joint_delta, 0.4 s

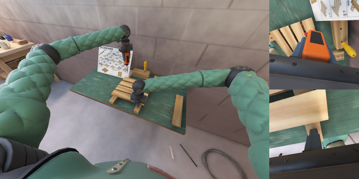R joints 84 24 -104 120 -105 78 -69, 544 63 50, 0 0 -100, -21 -98 0, 0. L joints 89 41 -84 87 89 -94 94, 883 229 264, 0 -1 -100, 73 -68 1, 42. Torso joints 688. Base. Head 11 45. Camera 140 17 648, 69 13 -72, 18 -98 0

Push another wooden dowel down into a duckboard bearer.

R507501506504513508500519 L503502501506501498503490 T499 B500500500 E500500
